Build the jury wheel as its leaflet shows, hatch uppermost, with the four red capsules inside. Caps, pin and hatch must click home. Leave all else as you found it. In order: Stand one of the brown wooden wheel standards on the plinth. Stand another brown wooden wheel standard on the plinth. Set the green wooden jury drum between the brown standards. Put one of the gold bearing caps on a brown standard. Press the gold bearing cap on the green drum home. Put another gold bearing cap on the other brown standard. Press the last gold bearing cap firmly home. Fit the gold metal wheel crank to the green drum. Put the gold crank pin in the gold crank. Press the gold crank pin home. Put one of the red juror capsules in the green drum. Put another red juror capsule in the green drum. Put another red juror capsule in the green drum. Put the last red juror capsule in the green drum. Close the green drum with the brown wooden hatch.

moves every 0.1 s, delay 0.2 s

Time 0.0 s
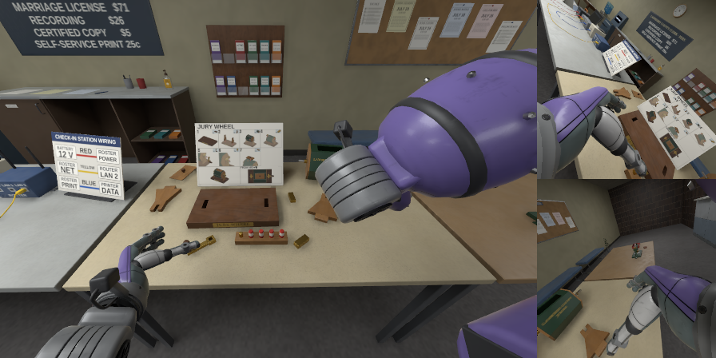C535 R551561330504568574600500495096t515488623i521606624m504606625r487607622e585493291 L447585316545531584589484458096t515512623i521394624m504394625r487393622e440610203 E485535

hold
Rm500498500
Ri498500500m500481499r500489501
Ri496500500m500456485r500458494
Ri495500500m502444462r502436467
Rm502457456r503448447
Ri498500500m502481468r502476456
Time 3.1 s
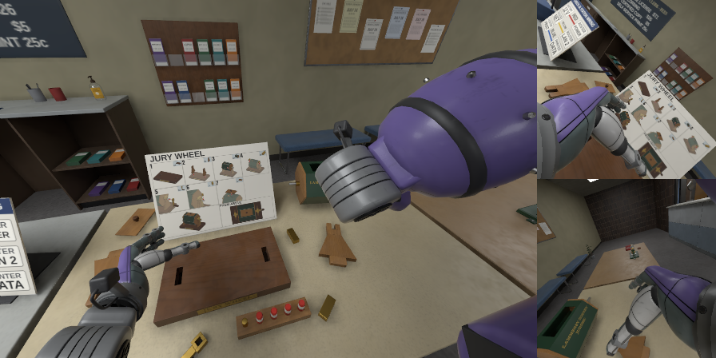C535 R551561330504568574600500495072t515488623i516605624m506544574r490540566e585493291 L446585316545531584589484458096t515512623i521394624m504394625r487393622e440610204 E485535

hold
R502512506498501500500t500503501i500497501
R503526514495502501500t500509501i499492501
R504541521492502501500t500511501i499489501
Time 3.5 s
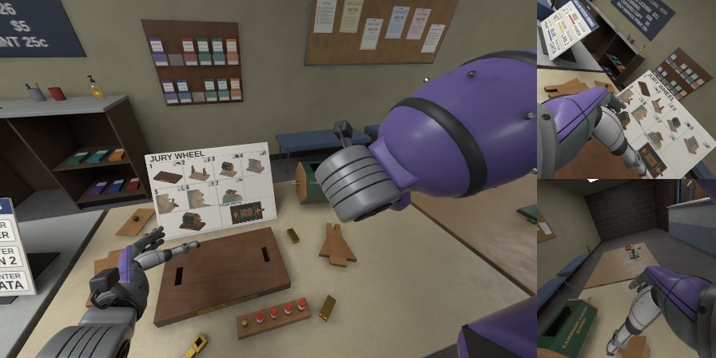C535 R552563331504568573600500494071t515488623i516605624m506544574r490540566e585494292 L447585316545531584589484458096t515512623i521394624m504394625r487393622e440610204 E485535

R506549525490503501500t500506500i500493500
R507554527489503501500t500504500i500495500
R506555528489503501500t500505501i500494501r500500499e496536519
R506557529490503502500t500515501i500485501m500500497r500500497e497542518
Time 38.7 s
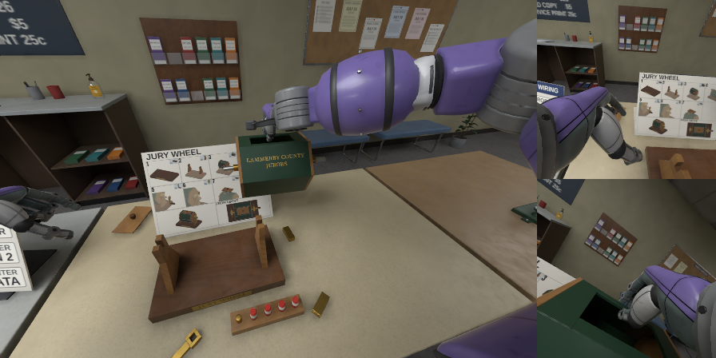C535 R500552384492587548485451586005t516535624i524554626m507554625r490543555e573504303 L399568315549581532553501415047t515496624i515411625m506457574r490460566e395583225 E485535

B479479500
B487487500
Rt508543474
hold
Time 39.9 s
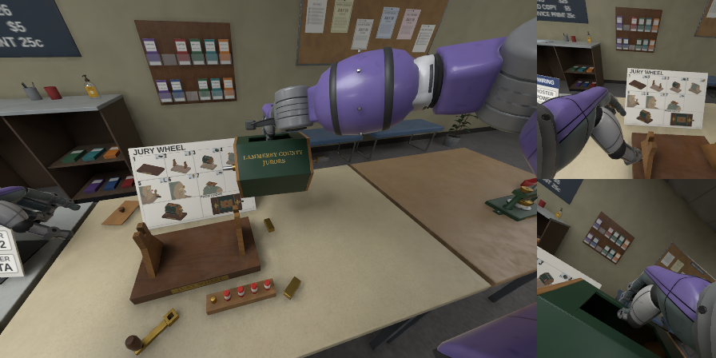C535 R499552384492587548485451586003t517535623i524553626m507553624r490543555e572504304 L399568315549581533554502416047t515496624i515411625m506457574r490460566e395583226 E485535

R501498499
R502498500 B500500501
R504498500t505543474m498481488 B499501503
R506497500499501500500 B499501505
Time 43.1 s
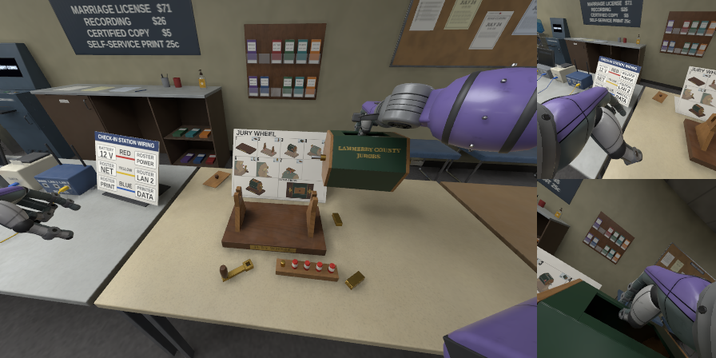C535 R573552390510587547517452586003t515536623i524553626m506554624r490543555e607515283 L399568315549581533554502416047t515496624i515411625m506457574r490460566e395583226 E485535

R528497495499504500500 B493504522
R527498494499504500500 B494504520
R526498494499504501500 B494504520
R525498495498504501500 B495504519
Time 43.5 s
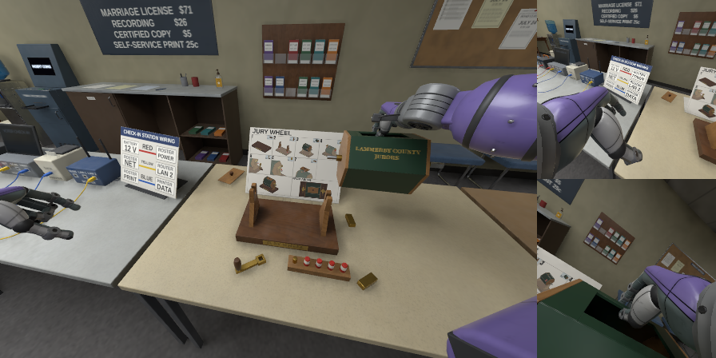C535 R586552388513587547522451584003t515536623i524553626m506554624r490543555e611518278 L399568315549581533554502416047t515496624i515411625m506457574r490460566e395583226 E485535

R522497495498504500500 B495504518
R520498494499504500500 B495504516
R519499494499503500500 B495503514
R517498494499502500500 B496502513
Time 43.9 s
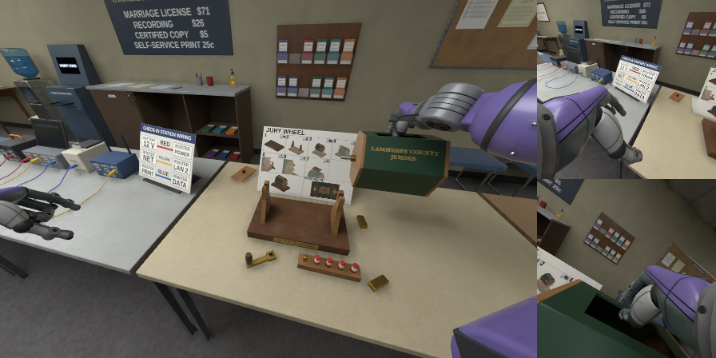C535 R597552386515587546528452583002t514536623i524553626m506554624r490543555e614521274 L399568315549581533554502416047t515496624i515411625m506457574r490460566e395583226 E485535

R516497495498502500500 B497502512
R513498496498502501500 B497502511
R510498496499502501500 B497502509
R509498496499502500500 B498502508
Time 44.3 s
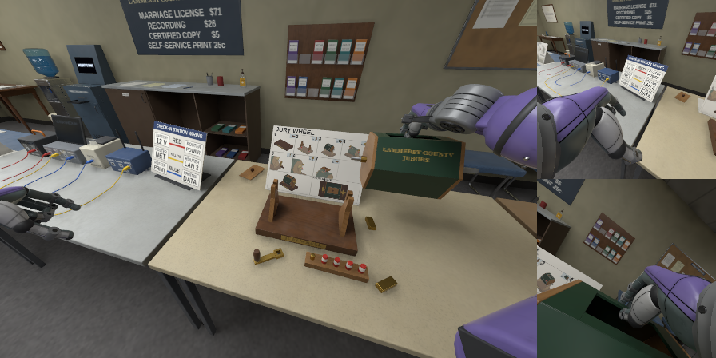C535 R606552384518587545531452582002t514536623i524553626m506554624r490543555e616524271 L399568315549581533554502416047t515496624i515411625m506457574r490460566e394583225 E485535

R508498496 B498502506
R505498498 B499501504
B499501502
R501497499
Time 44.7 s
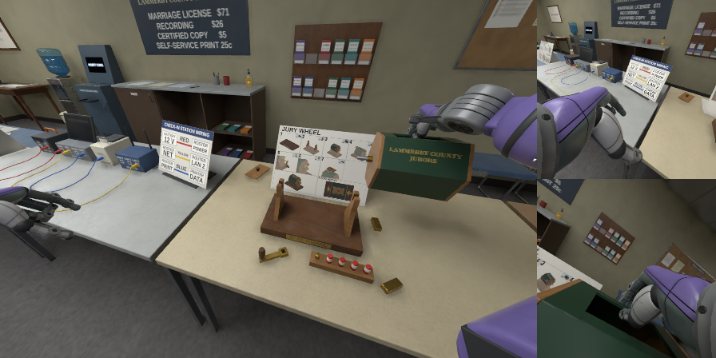C535 R610552383519587545533451581002t514536623i524552626m506554624r490543555e617525269 L399568315549581533554502416047t515496624i515411625m506457574r490460566e395583226 E485535

hold
hold
hold
R493489499
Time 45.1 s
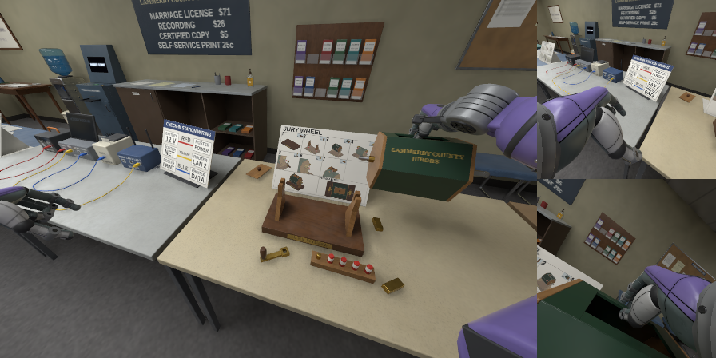C535 R611552383519587545533451581002t514536623i524553626m506554624r490543555e617525269 L399568315549581533554502416047t515496624i515411625m506457574r490460566e395583226 E485535

R483482499
R467483499499499500500
R454491499499498500500
R449496499499498500500
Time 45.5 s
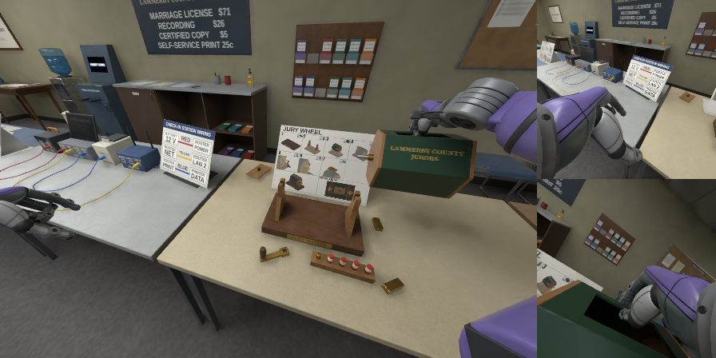C535 R606548383518587545532451581002t514536623i524552626m506554624r490543555e616522271 L399568315549581533554502416047t515496624i515411625m506457574r490460566e394583226 E485535

R449498499498498501500
R449498499498498501500e484483519
R448498498499498500500
R449498498499498500500
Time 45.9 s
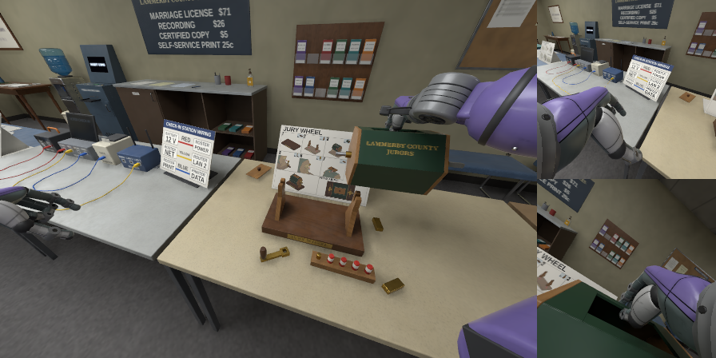C535 R587547383517587546530451582002t514536623i524552625m506554624r490543555e612517275 L399568315549581532554502416047t515496624i515411625m506457574r490460566e395583226 E485535

R449498499t508541476i493475486m499481488
R449500499498498501500
R450504499e472489523
R456516499499498500500e474498523
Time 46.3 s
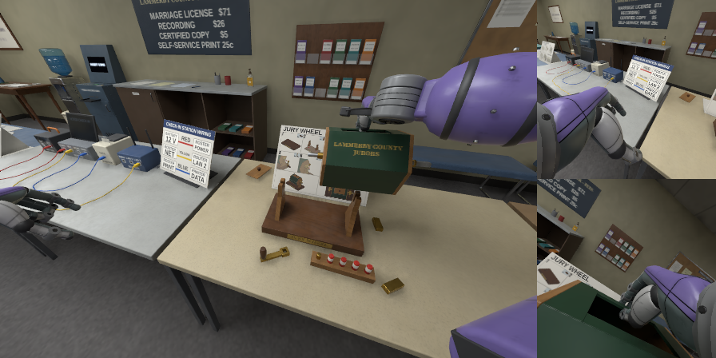C535 R565547383516587547528450582002t514536623i524552625m506554624r490543555e603509285 L399568315549581533554502416047t515496624i515411625m506457574r490460566e395583226 E485535

R465528499e477503521
R479538499e483508517
R493543499
R500538499
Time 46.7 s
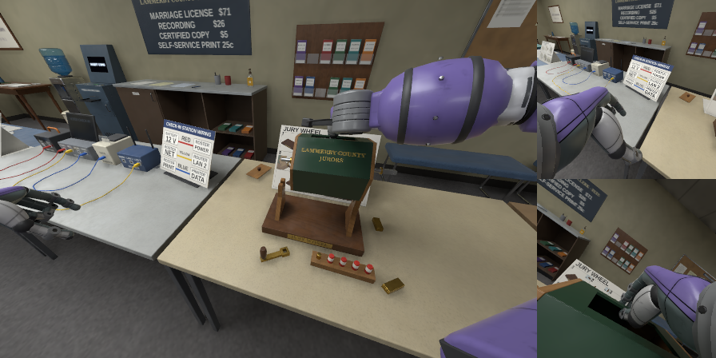C535 R546554383515587548526450583001t515536623i524552625m506553624r490543555e592508295 L399568315549581533554502416047t515496624i515411625m506457574r490460566e395583226 E485535

R500527499
R500511499
hold
R500498499
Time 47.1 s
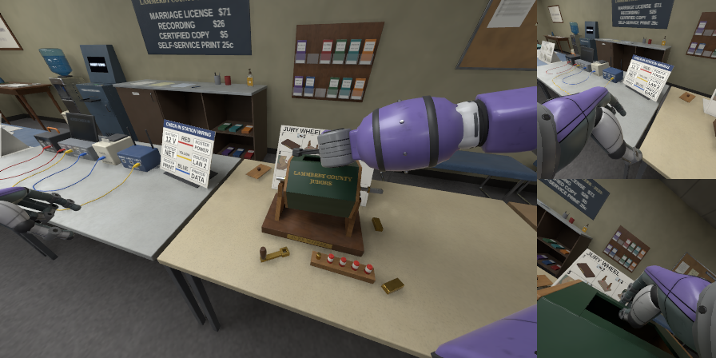C535 R544571383515587548526450583001t515536623i524552625m506553624r490543555e588513299 L399568315549581533554502416047t515496624i515411625m506457574r490460566e395584226 E485535

hold
hold
hold
R499499498
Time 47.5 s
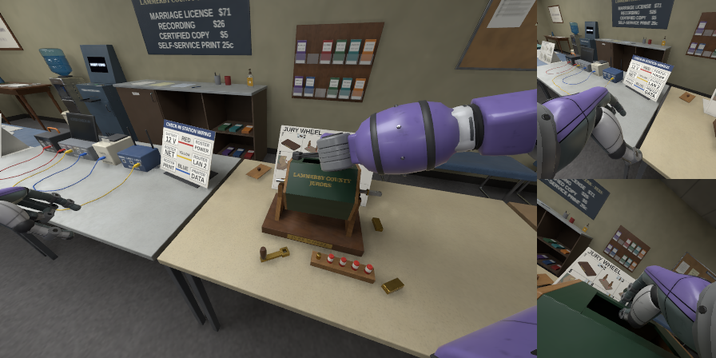C535 R544572383515587548526450583001t515536623i524552625m506553624r490543555e588513299 L399568315549581533554502416047t515496624i515411625m506457574r490460566e395584226 E485535

R499501497500501500500
R499503497501502499500
R499503497501503499500
R499503497m499483490
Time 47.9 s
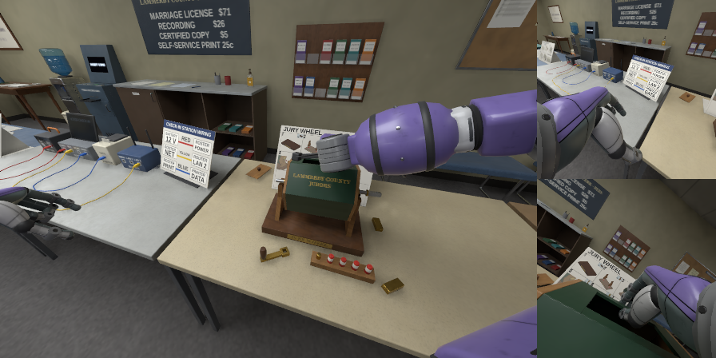C535 R544572382515586548526449582001t515536623i524552625m506553624r490543555e588514299 L399568315549581533554502416047t515496624i515411625m506457574r490460566e395584226 E485535

R500503497500502500500
R500504497
R500504498499501500500
R500504499
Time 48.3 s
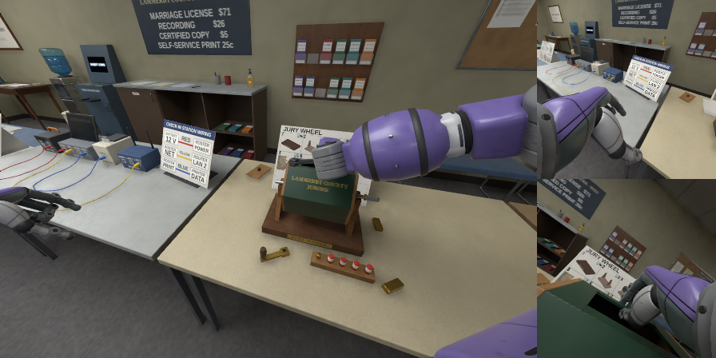C535 R544575382518584550528446580001t515537623i524552625m506553624r490543555e586515301 L399568315549581533554502416047t515496624i515411625m506457574r490460566e395584226 E485535

R500503499
R499504499
R499504499499500500500
R499504499
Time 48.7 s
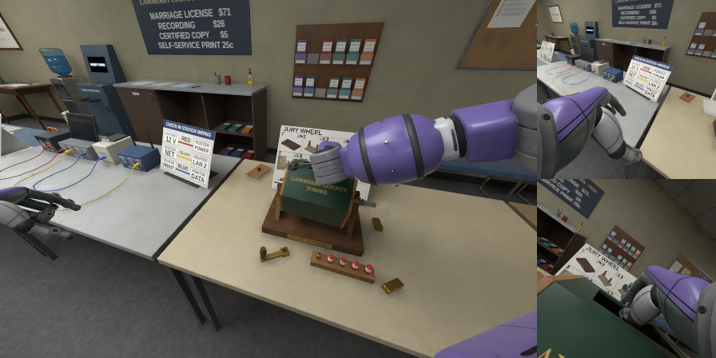C535 R544577381519584550529446579000t515537623i524552625m506552624r490543555e586516302 L399568315549581533554502416047t515496624i515411625m506457574r490460566e395584226 E485535

R499504499t506539477i493474485
R499504499
R499505499
R498506499e500505502
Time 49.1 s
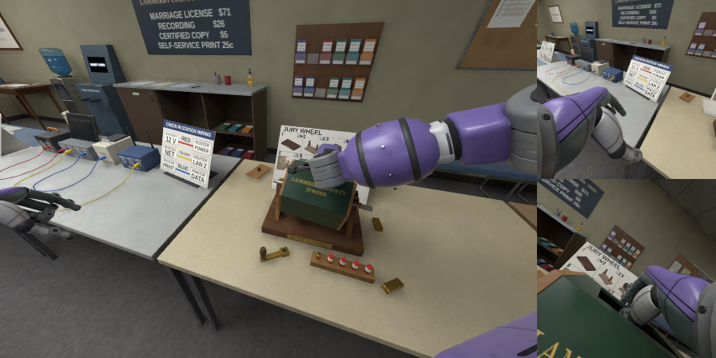C535 R544579381519584551529446579000t515538622i524552625m506552624r490543555e585517302 L399568315549581533554502416047t515496624i515411625m506457574r490460566e395584226 E485535

R498506499
R498496499
hold
hold
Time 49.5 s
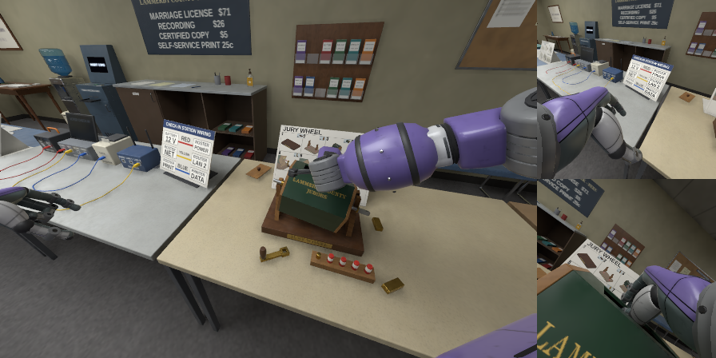C535 R545581381519584550529446579000t515538622i524552625m506552624r490543555e585518302 L399568315549581532554502416047t515496624i515411625m506457574r490460566e394583226 E485535

hold
hold
hold
R497499500
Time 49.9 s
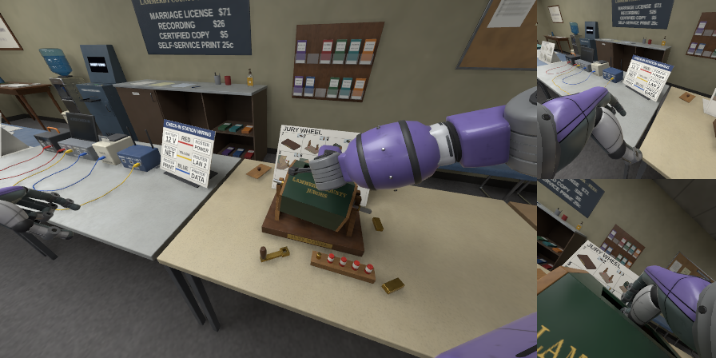C535 R545580381519584550529446579000t515538622i523552625m506552624r490543555e585517302 L399568315549581533554502416047t515496624i515411625m506457574r490460566e394583226 E485535

R497501500
R497503499
R497505499
R497505499t506538479m499483489
R496505499
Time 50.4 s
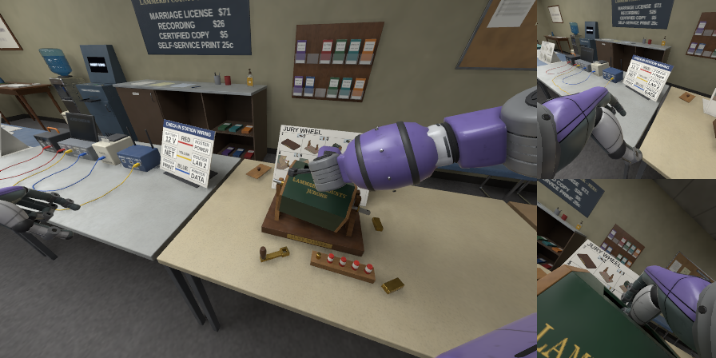C535 R545581381519584550529446579000t515538622i524552625m506552624r490543555e585518303 L399568315549581533554502416047t515496624i515411625m506457574r490460566e394583226 E485535

R496506499
R499498500498500500500
Rt506536479i492472484m499482488
hold
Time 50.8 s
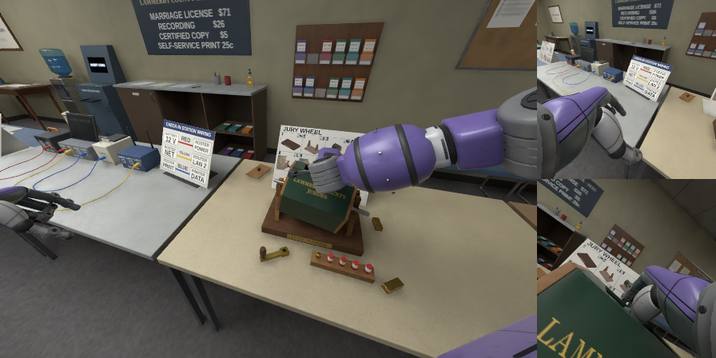C535 R545582381519585550529447579000t515539622i523552626m505553624r490543555e585518303 L399568315549581533554502416047t515496624i515411625m506457574r490460566e394583226 E485535

hold
hold
hold
R498492499
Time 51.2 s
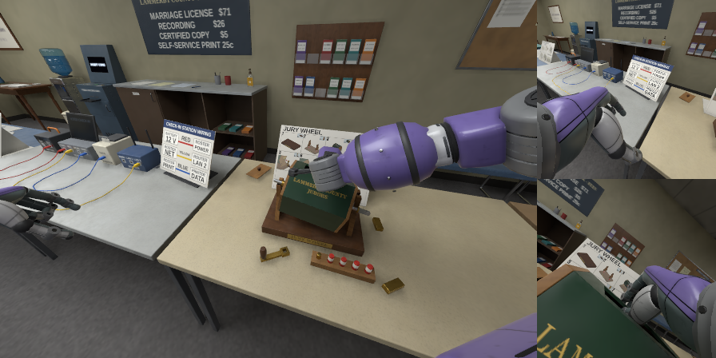C535 R545581381519585550530447579000t515539622i524552626m507553624r490543555e585518303 L399568315549581533554502416047t515496624i515411625m506457574r490460566e394583226 E485535

R498484499
R499479500
R500479500
R500480499t505538478i492474485m498483490
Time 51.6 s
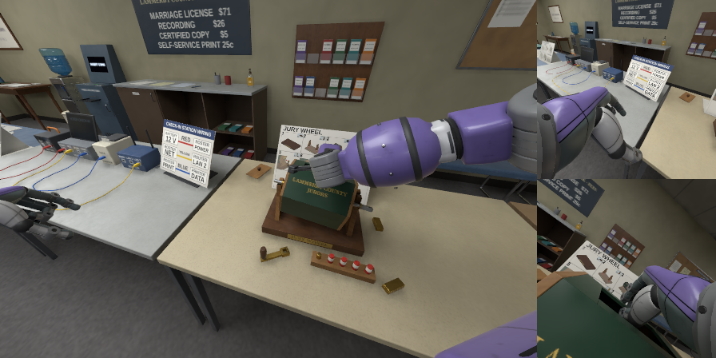C535 R545578381519584550529447579000t515538623i524552625m507552623r490543555e585516302 L399568315549581533554502416047t515496624i515411625m506457574r490460566e395583226 E485535

R500482499
R500488499
hold
hold
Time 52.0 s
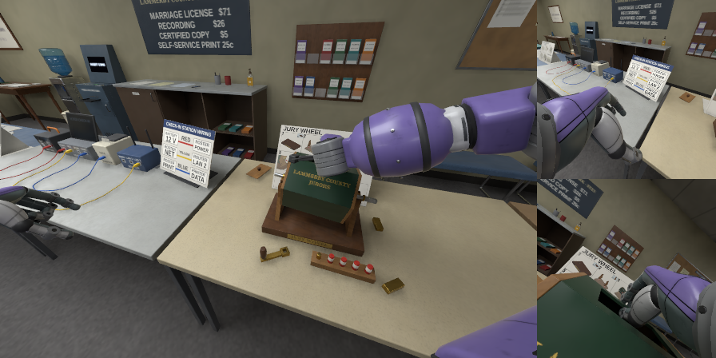C535 R545570381520584550529446579000t515538623i524551625m506553624r490543555e586512300 L399568315549581533554502416047t515496624i515411625m506457574r490460566e395583226 E485535

R500498500499500501500
R499499499
R496503499501497498500e500507502
R493507498502494496500e499509503
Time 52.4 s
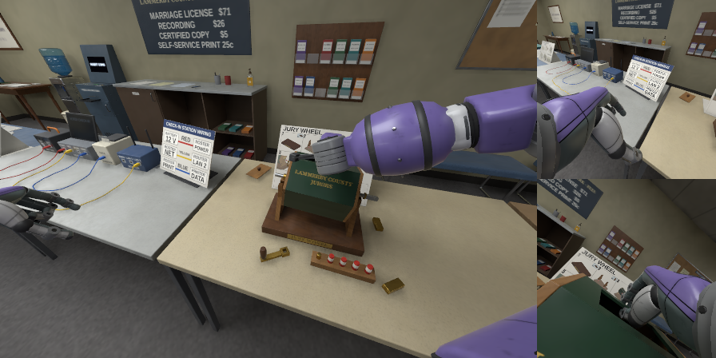C535 R545570381519584550529446579000t515538623i524551625m506553624r490543555e587512300 L399568315549581533554502416047t515496624i515411625m506457574r490460566e395583226 E485535

R496506498501495497500e498504502
R499500499500498499500
hold
hold
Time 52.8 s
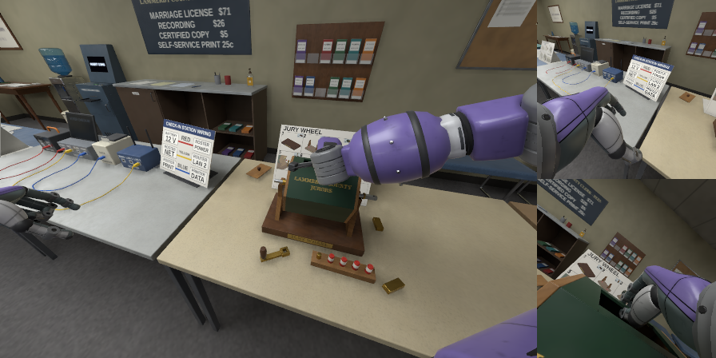C535 R543573381520581555522442578000t515538623i524551625m506553624r490543555e586514301 L399568315549581533554502416047t515496624i515411625m506457574r490460566e394583226 E485535

hold
hold
hold
R501498499
hold
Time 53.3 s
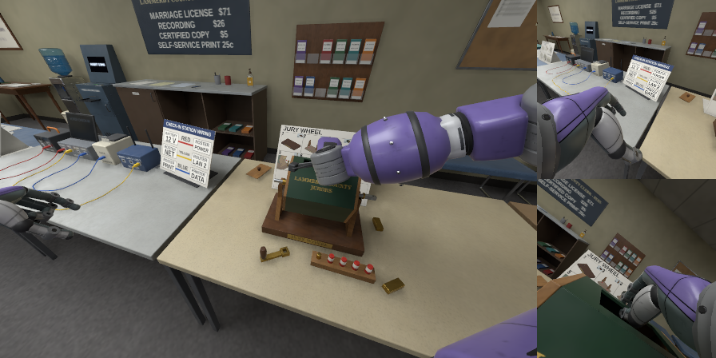C535 R543573381520581555522442578000t515538623i524551625m506553624r490543555e586514301 L399568315549581533554502416047t515496624i515411625m506457574r490460566e395583226 E485535

hold
hold
R500494501500502499500
R501491504502503497500
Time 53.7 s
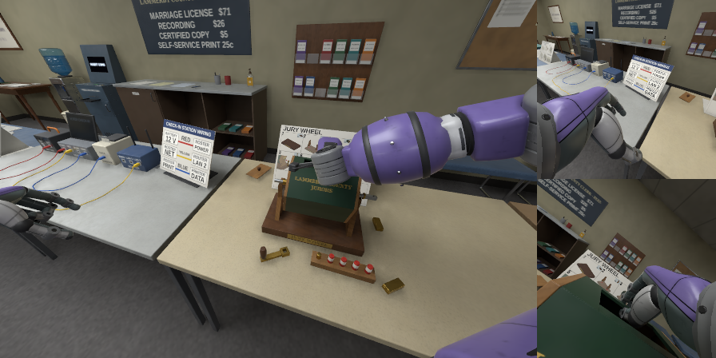C535 R543573381520581555522442578000t515538623i524551625m506553624r490543555e587514301 L399568315549581533554502416047t515496624i515411625m506457574r490460566e395583226 E485535

R502492506503504496500
R502496505503504495500
R501497503502503497500
hold
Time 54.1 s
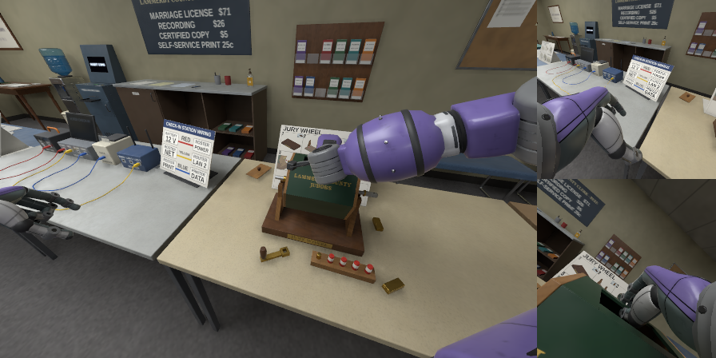C535 R545571384527578557523437575000t515538623i524551625m506553624r490543555e583514303 L399568315549581533554502416047t515496624i515411625m506457574r490460566e395583226 E485535

hold
hold
hold
hold
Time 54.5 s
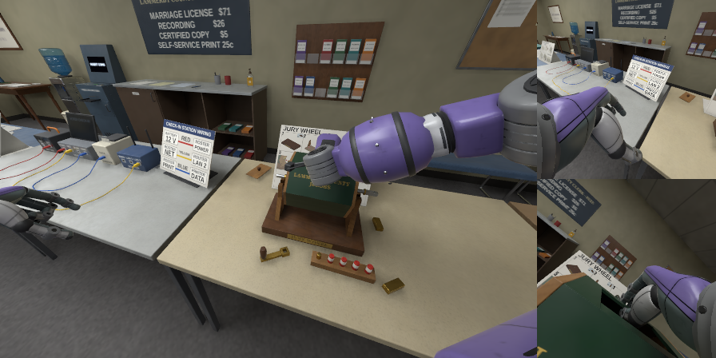C535 R545570384529576558523435573000t515538623i524551625m506552624r490543555e582514303 L399568315549581533554502416047t515496624i515411625m506457574r490460566e394583226 E485535

R500500499499500499500
R499503498
R499504498499500499500
R499503499
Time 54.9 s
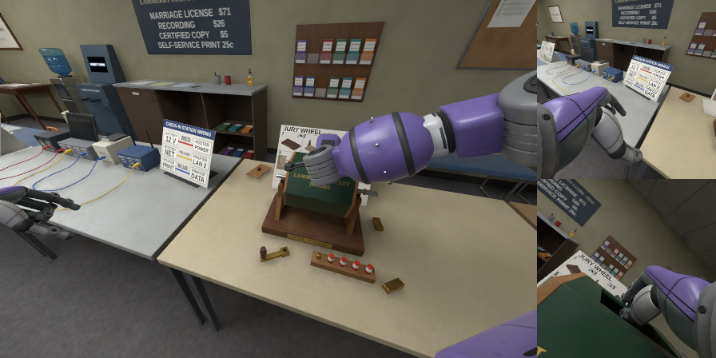C535 R545571384529576558522435573000t515538623i524551625m506552624r490543555e582514303 L399568315549581533554502416047t515496624i515411625m506457574r490460566e394583226 E485535

R500503499
R500504499498500500500
R500504499
R500503499
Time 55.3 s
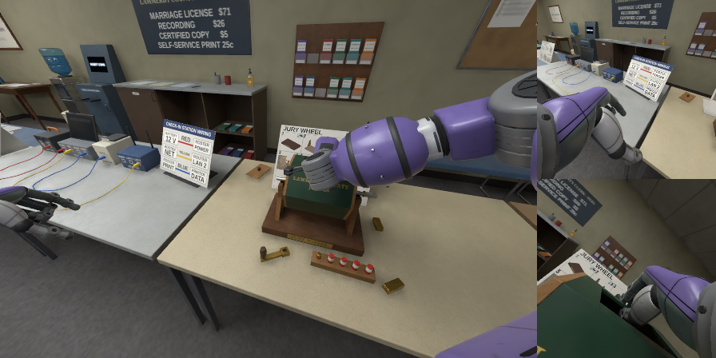C535 R545573384530575559521435573000t515538623i524551625m506552624r490543555e581515304 L399568315549581533554502416047t515496624i515411625m506457574r490460566e395583226 E485535

R500503499
R499503499
R499504499
R500503499
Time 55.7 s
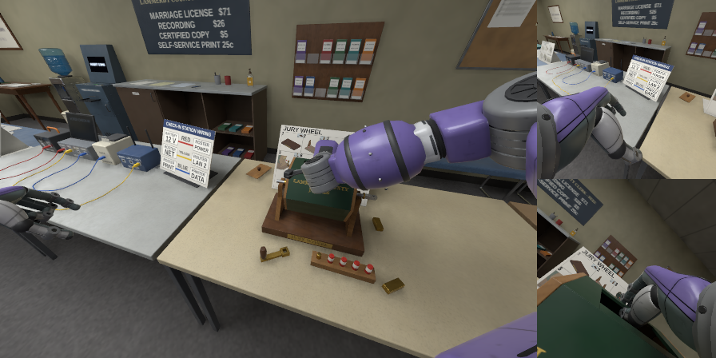C535 R545576384531575558521435573000t515538623i524551625m506553624r490543555e580516305 L399568315549581533554502416047t515496624i515411625m506457574r490460566e395583226 E485535

R500504499
R500504499
R499503499
R499502499e502506500
